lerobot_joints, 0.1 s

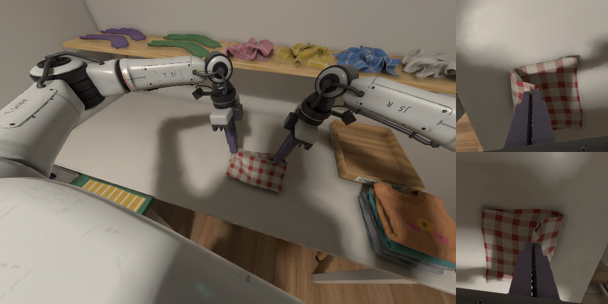R joints 91 14 -91 75 -79 82 -37, 495 6 890, -9 20 -98, -99 -13 7, 3. L joints 89 43 -89 96 -81 82 -31, 475 157 890, -4 -21 -98, 99 11 -6, 3. Torso joints 319. Base. Head 24 49. Camera 141 31 1285, 60 26 -76, 41 -91 0
{"right_j1.pos": 90.7, "right_j2.pos": 14.0, "right_j3.pos": -91.4, "right_j4.pos": 74.9, "right_j5.pos": -78.7, "right_j6.pos": 81.8, "right_j7.pos": -37.3, "right_grip.pos": 2, "left_j1.pos": 89.2, "left_j2.pos": 43.3, "left_j3.pos": -89.1, "left_j4.pos": 96.4, "left_j5.pos": -81.4, "left_j6.pos": 82.0, "left_j7.pos": -31.0, "left_grip.pos": 2, "t1.pos": 319.3, "forward.pos": 0.0, "left.pos": 0.0, "turn_left.pos": 0.0, "pan.pos": 24.0, "tilt.pos": 49.3}

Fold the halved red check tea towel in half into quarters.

{"right_j1.pos": 90.0, "right_j2.pos": 13.2, "right_j3.pos": -91.8, "right_j4.pos": 73.0, "right_j5.pos": -79.9, "right_j6.pos": 80.6, "right_j7.pos": -38.6, "right_grip.pos": 4, "left_j1.pos": 88.4, "left_j2.pos": 42.7, "left_j3.pos": -89.5, "left_j4.pos": 94.7, "left_j5.pos": -82.7, "left_j6.pos": 80.7, "left_j7.pos": -32.0, "left_grip.pos": 0, "t1.pos": 319.3, "forward.pos": 0.0, "left.pos": 0.0, "turn_left.pos": 0.0, "pan.pos": 23.9, "tilt.pos": 49.3}
